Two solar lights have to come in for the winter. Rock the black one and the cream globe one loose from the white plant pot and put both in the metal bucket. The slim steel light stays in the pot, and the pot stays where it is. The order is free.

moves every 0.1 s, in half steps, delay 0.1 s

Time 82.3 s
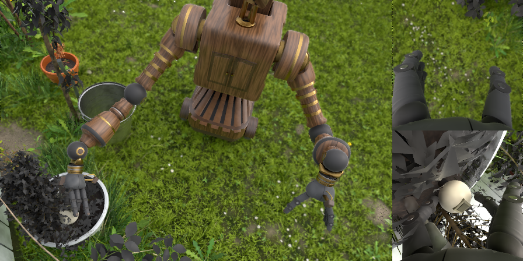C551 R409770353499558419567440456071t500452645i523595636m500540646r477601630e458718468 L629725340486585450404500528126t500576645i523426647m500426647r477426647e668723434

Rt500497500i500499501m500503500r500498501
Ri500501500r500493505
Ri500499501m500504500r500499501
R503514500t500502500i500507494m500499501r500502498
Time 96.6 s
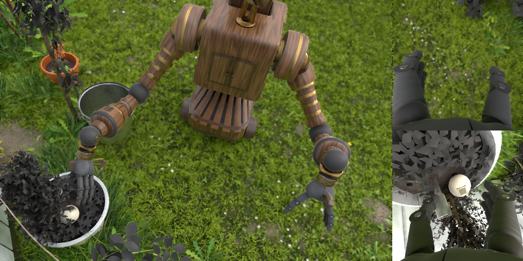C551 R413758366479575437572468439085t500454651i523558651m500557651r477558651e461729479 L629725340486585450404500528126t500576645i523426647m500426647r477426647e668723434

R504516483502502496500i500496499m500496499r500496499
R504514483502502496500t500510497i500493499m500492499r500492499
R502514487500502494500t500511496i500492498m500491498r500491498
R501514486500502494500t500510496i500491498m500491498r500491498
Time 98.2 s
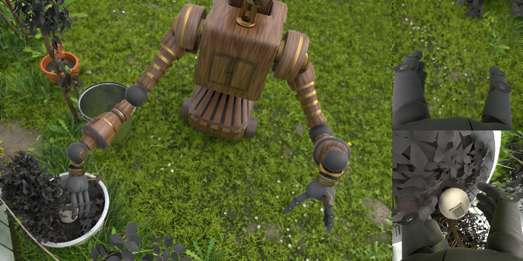C551 R413770355497576435561450438080t500448645i523546647m500546647r477548647e461717464 L629725340486585450404500528126t500576645i523426647m500426647r477426647e668723434

Rt500501500r500501500
Rt500507501i500499500m500498500r500498500
R495506497496500493500t500510501i500498500m500497500r500496501
R490510495492502488500r500496500
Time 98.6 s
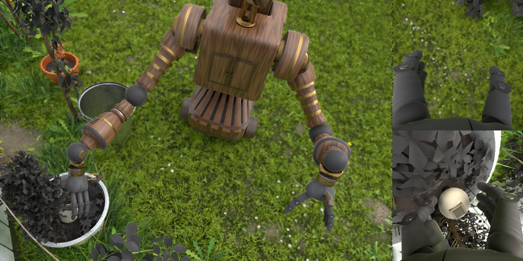C551 R412770354498575434560448439075t500452645i523545647m500545647r477549646e460716464 L629725340486585450404500528126t500576645i523426647m500426647r477426647e668723434

R486512496491504486500
R485512494491504486500t500503500
R486512496494506490500t500504500
R487512498495506491500
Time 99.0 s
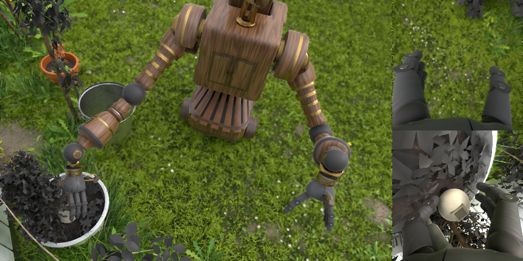C551 R411771353503571429555440442072t500453645i523544647m500543647r477557645e459713462 L629725340485585450404500528126t500576645i523426647m500426647r477426647e668723434

R489512499
hold
hold
hold
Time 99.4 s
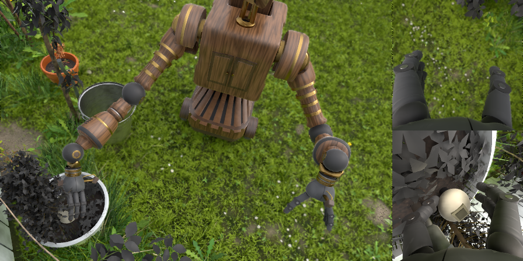C551 R411771353503570428554439443072t500454645i523544647m500543647r477558645e458712462 L629725340485585450404500528126t500576645i523426647m500426647r477426647e668723434

R496508498
R500506497
R503502497
R506500498
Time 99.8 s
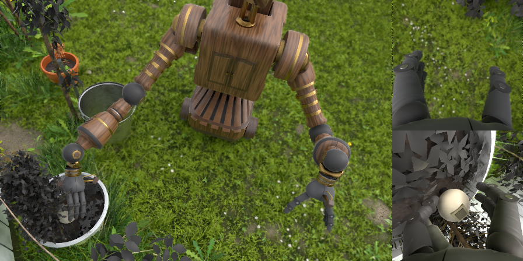C551 R411771353503570429553439442073t500453645i523544647m500543647r477556645e459712462 L629725340486585450404500528126t500576645i523426647m500426647r477426647e668723434

R505500496
R503502497r500491502
hold
hold
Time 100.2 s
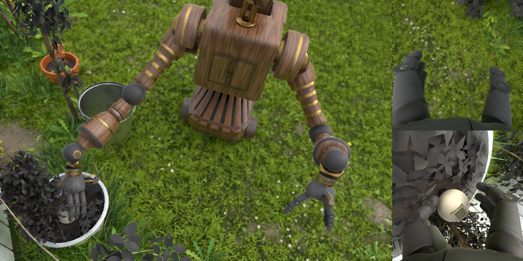C551 R411771353503570429553438442073t500452645i523544647m500543647r477555646e459713462 L629725340486585450404500528126t500576645i523426647m500426647r477426647e668723434

R504502499
R507502499
R508502501
R508502501
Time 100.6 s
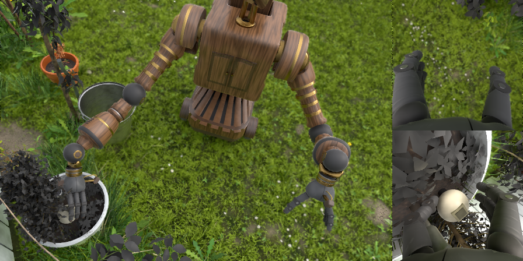C551 R412770353503570429552438442073t500452645i523544647m500543647r477553647e459714463 L629725340486585450404500528126t500576645i523426647m500426647r477426647e668723434

R508502501
hold
Rt500505500i500499500m500499500r500496500
R500500500i500498500m500498500r500496500
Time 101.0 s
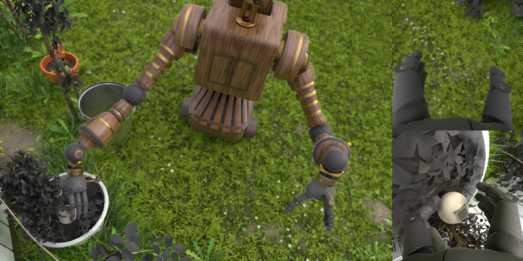C551 R413771353503570429552438441070t500455646i523544647m500543647r477550647e459715464 L629725340486585450404500528126t500576645i523426647m500426647r477426647e668723434

R500500500500500500500t500505499
R501496507503498503500i500498499r500495499
R499494514506494508500i500498499m500498499
R493494514504492507500t500503500i500497500m500497500r500494500
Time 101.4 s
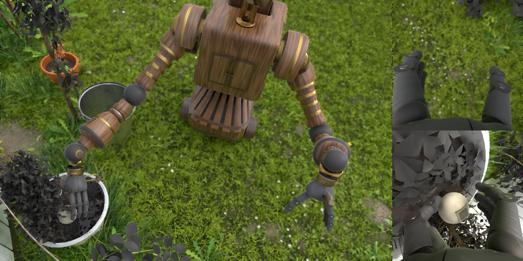C551 R413770354503572430555441441064t500459645i523541647m500541647r477547646e459716465 L629725340486585450404500528126t500576645i523426647m500426647r477426647e668723434

R489498509500494506500i500497500m500497500r500494500
R487504503494498502500t500501500r500494501
R486506499490502498500
R486510496489506493500
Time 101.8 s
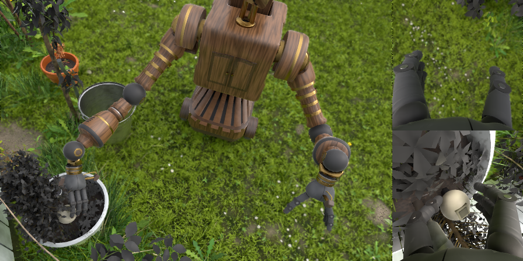C551 R411770355504569428558440445061t500460645i523539647m500538647r477546646e458716465 L629725340486585450404500528126t500576645i523426647m500426647r477426647e668723434

R485512494491510492500t500499500
hold
hold
hold
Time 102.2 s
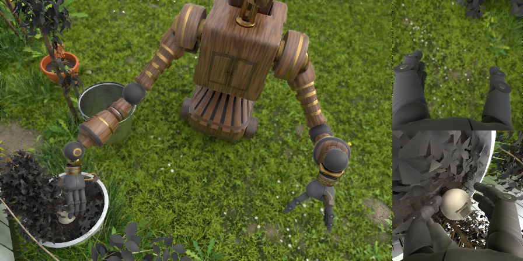C551 R410771354503566425555436446062t500459645i523539647m500538647r477551646e458716466 L629725340485585450404500528126t500576645i523426647m500426647r477426647e668723434

R498504501504500499500
R503498503507498502500
R508496504508496501500r500491500
R511494507507496502500
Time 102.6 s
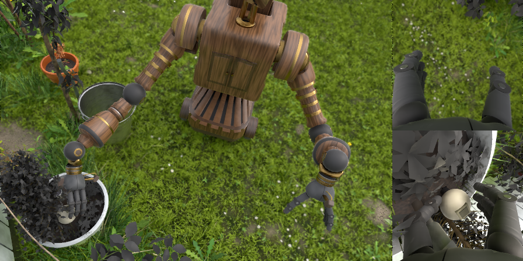C551 R412770354503569428558440445062t500459645i523539647m500538647r477544647e458716466 L629725340486585450404500528126t500576645i523426647m500426647r477426647e668723434

R511490507507498505500i500501500
R509492508507500505500
R507494505t500496500i500505500m500505500r500501500
hold
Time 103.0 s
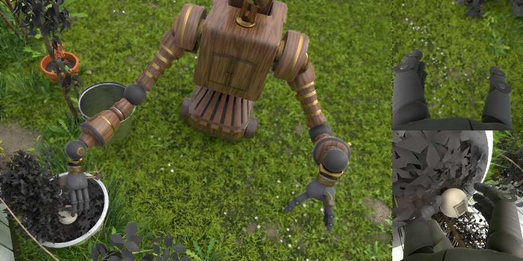C551 R413769356501572430560444443062t500459645i523540647m500539647r477542646e459719468 L629725340486585450404500528126t500576645i523426647m500426647r477426647e668723434

hold
Rt500502499i500497500m500497500r500497500
R498498501501500502500
R501494504502498506500
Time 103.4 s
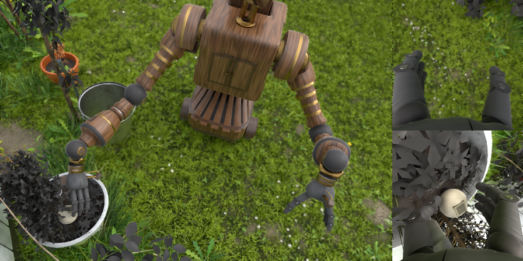C551 R413769356501572431560444443064t500459645i523541647m500540647r477542646e459719468 L629725340486585450404500528126t500576645i523426647m500426647r477426647e668723434

R506488510502496512500t500501500r500498500
R510482518504492520500t500499500i500501500m500501500r500500501
R512476524506490526500t500497500i500502500m500503500r500502500
R512472524507488530500t500492500i500507500m500508500r500506500
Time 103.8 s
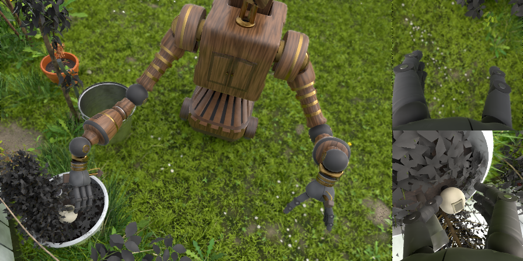C551 R415765359494574433571455445063t500459645i523540647m500539647r477541647e461724473 L629725340486585450404500528126t500576645i523426647m500426647r477426647e668723434

R512474524507486530500t500491500i500507500
R509476523507484530500t500493500
R507478523507484530500
R504480520506484529500
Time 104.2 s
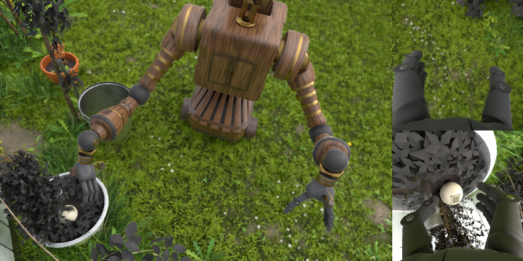C551 R417760365484575436585477452077t500452645i523546647m500546647r477546646e462729479 L629725340486585450404500528126t500576645i523426647m500426647r477426647e668723434

R504482517506484529500m500501500
R502484514506484529500
R500486513508482528500
R499488511508482528500
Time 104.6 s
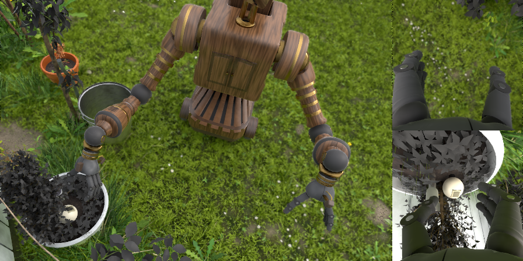C551 R417756369475574437594502465078t500451645i523547647m500547647r477547646e463732482 L629725340486585450404500528126t500576645i523426647m500426647r477426647e668723434

R499488508506482529500
R500490506508480528500
R500492503508480528500
R498494501508480528500
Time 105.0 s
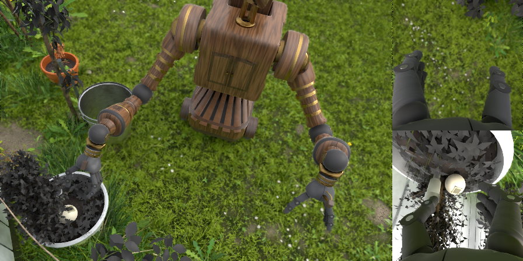C551 R417754370469571437595521478078t500451645i523547647m500547647r477547646e465733484 L629725340486585450404500528126t500576645i523426647m500426647r477426647e668723434

R497496497509480526500
R496498495509478526500
R496502493509478523500
R494506490509478523500i500499500
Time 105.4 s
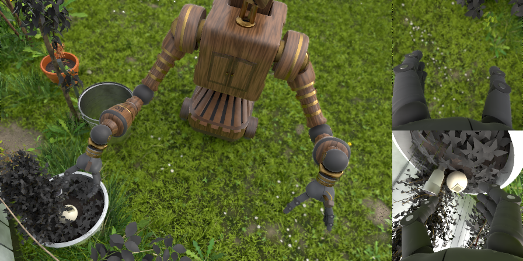C551 R416754369466570437591541496078t500451645i523548647m500547647r477547646e466734483 L629725340486585450404500528126t500576645i523426647m500426647r477426647e668723434

R491508484511478525500
R490514482512478524500
R488518479511478522500
R488526476511480519500
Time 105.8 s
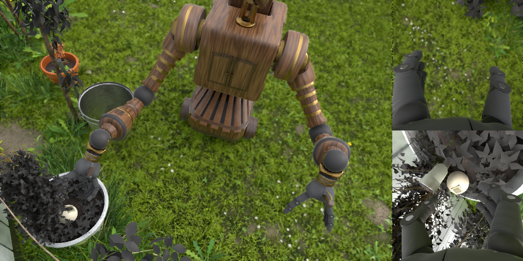C551 R414757365465569437582556515078t500451645i523548647m500547647r477547646e467732479 L629725340486585450404500528126t500576645i523426647m500426647r477426647e668723434

R489532475510484518500
R490528479507488515500i500498500
R492522488503492510500
R495512494
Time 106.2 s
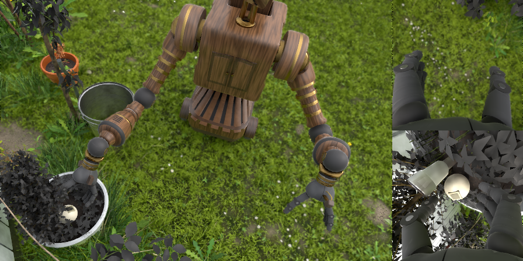C551 R412763360463568437573563526078t500451645i523548646m500547647r477547646e468731475 L629725340486585450404500528126t500576645i523426647m500426647r477426647e668723434

Ri500497500
R498500501501500502500i500497501
Ri500496501
Rt500500501
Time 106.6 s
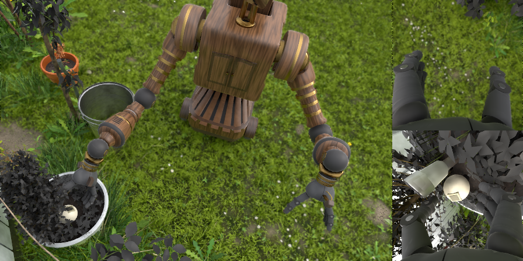C551 R412763360463569437573563527078t500451645i523548646m500547647r477547646e469730474 L629725340486585450404500528126t500576645i523426647m500426647r477426647e668723434

R497502500i500498500
R492508496500502503500t500506500i500497500m500497500r500497500
R487516490500504503500t500512499i500494500m500494500r500494500
R483522483500510503500t500516499i500491501m500492500r500492500
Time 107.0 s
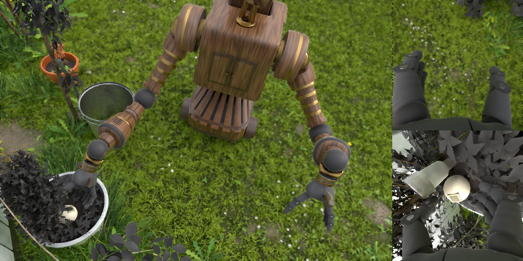C551 R411765358461569438573564525069t500457645i523550646m500543647r477543646e469730472 L629725340486585450404500528126t500576645i523426647m500426647r477426647e668723434

R480524480500514506500t500507500i500493501m500497500r500496500
R483522483500512506500t500498500i500494501m500502500r500501500
R483520486
R483520489500502503500t500495500
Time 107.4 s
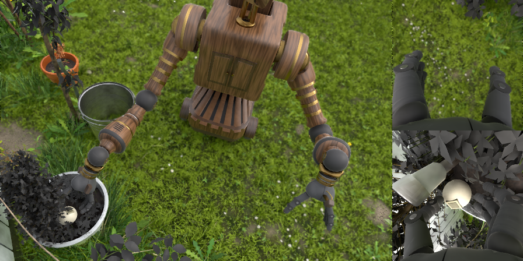C551 R409767355457570442575563521065t500460645i523557644m500543647r477542646e471726466 L629725340485585450404500528126t500576645i523426647m500426647r477426647e668722434

R481520493500502503500t500496500i500488503r500502500
R482518494498500504500t500496500i500488503m500502500
Rt500496501r500501501
Rt500497500i500487502m500502500
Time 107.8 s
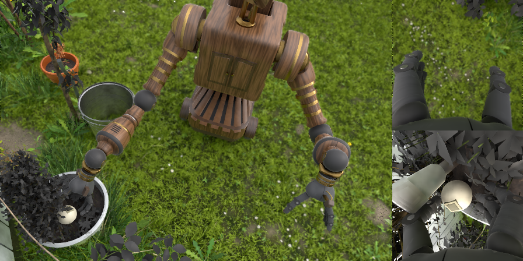C551 R408769355459571442576562522072t500455645i523560645m500545647r477545645e470724465 L629725340485585450404500528126t500576645i523426647m500426647r477426647e668723434

hold
R492510499t500502500i500486502m500499500r500498501
R494506502t500507500i500483502m500497500r500496501
R497500505t500509500m500496500r500495501
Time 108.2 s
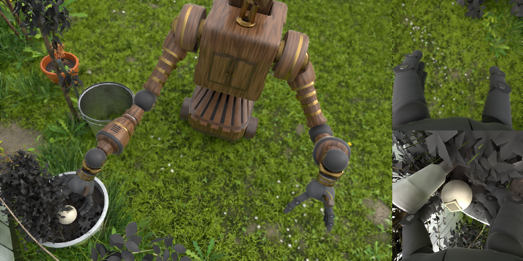C551 R408769355459570442575562522072t500455645i523559645m500545647r477545646e470725465 L629725340486585450404500528126t500576645i523426647m500426647r477426647e668723434

Rt500509500i500483501m500496500
R497500503t500508500m500497500
Rt500504500
Rt500499501i500486501m500501500r500498501
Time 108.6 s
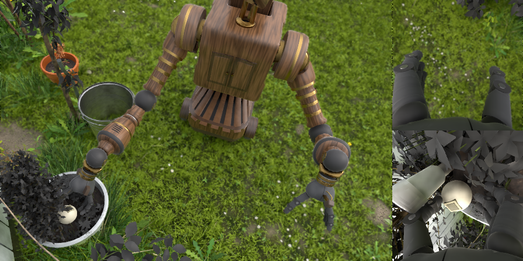C551 R408769355458570442575563521063t500460644i523557646m500541647r477544646e470726466 L629725340486585450404500528126t500576645i523426647m500426647r477426647e668723434

Rt500496501i500488501m500503500r500499501
Rt500495501m500504500r500500501
Rt500496500i500489501
Rt500497500m500503500r500501500
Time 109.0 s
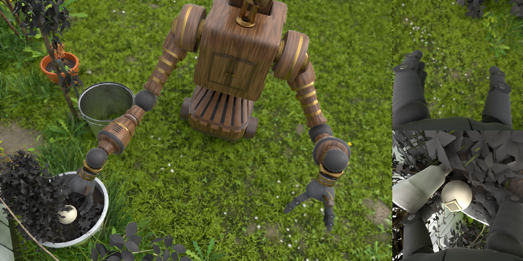C551 R408769355458570442575563521072t500455645i523558646m500544647r477544647e470726466 L629725340486585450404500528126t500576645i523426647m500426647r477426647e668723434

Rt500499500m500501500
Rt500502500i500491501r500499500
R496502498502500496500t500501500i500497500r500499500
R493504495504496492500t500499500i500501500r500501500
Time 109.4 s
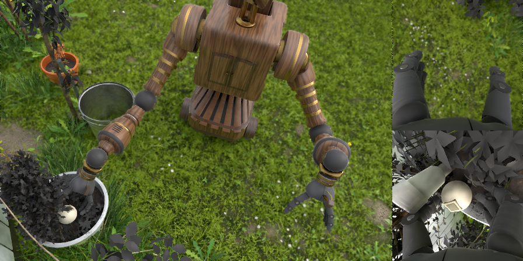C551 R408769355459571442576561521073t500454645i523557646m500545647r477544646e470725466 L629725340486585450404500528126t500576645i523426647m500426647r477426647e668723434

R494504492504496489500t500499500
R495504494505496488500
R496504493504496489500
R498504494504498492500
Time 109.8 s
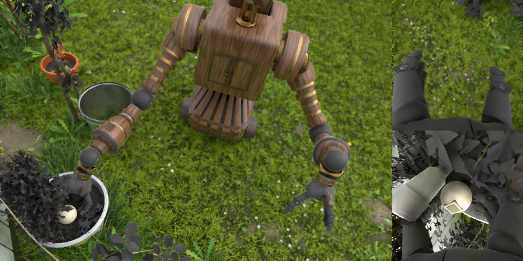C551 R407770354468576443580553526074t500454645i523560646m500545647r477546646e467720463 L629725340486585450404500528126t500576645i523426647m500426647r477426647e668723434

Ri500498500r500499501
R499502496502500499500i500496501m500499500r500498501
Rt500504500i500494501m500497500r500496501
Rt500506500i500493502m500496500r500495501
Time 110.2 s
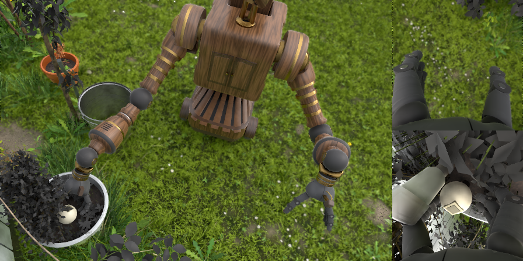C551 R407770354470577443581552527071t500455645i523560646m500544647r477545646e466719462 L629725340486585450404500528126t500576645i523426647m500426647r477426647e668722434

Rt500507500i500492502m500496500r500494501
R497502497499494498500
R495504497496484495500t500504500i500493501r500495500
R493504495495480494500t500502500i500494501m500501500r500496500
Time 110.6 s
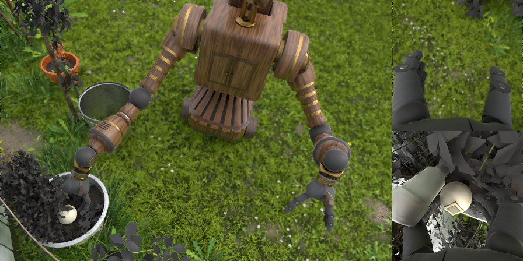C551 R407770354477576440580550533066t500457645i523560646m500541647r477544647e464718462 L629725340486585450404500528126t500576645i523426647m500426647r477426647e668722434

R492504494495482497500t500499500i500495501r500498500
R493502495496488498500t500498500m500502500
Rt500497500i500495501m500502500r500499500
Rm500502500
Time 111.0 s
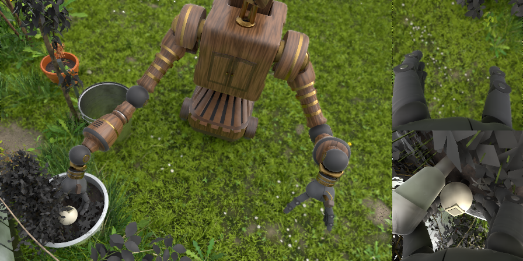C551 R407770353482576437579549537068t500456645i523561646m500542647r477544647e462716462 L629725340486585450404500528126t500576645i523426647m500426647r477426647e668723434

Rt500497500i500495501m500502500r500500501
Ri500493501r500499500
Rt500502500i500490501m500498500r500496500
Rt500508500i500487502m500495500r500493500
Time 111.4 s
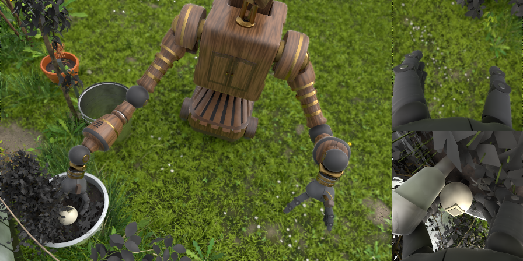C551 R407770353482576437579549537070t500456645i523561646m500543647r477545647e462716462 L629725340486585450404500528126t500576645i523426647m500426647r477426647e668723434

Rt500512500i500486502m500493500r500491500
hold
Rt500514498i500482501m500493499r500488499
Ri500484501m500494499r500488499
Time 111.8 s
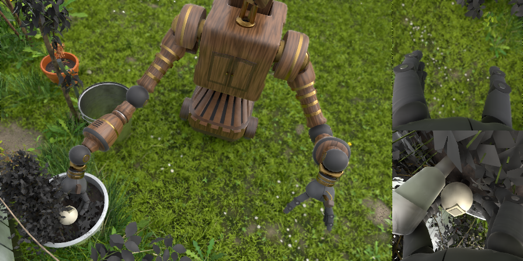C551 R407770353482575437579550536062t500459645i523561646m500538647r477542647e462716462 L629725340486585450404500528126t500576645i523426647m500426647r477426647e668723434

Rm500494499
hold
hold
R498500501505500506500
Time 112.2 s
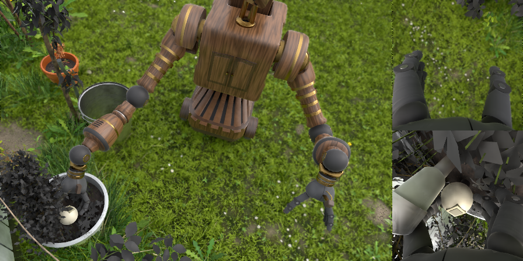C551 R407770353482575436579550536061t500459644i523560646m500538647r477541646e462716463 L629725340486585450404500528126t500576645i523426647m500426647r477426647e668723434

R501500507508506512500
R500500513509508514500
R497500515509510514500
R496500514509506511500t500512499m500493499r500495500
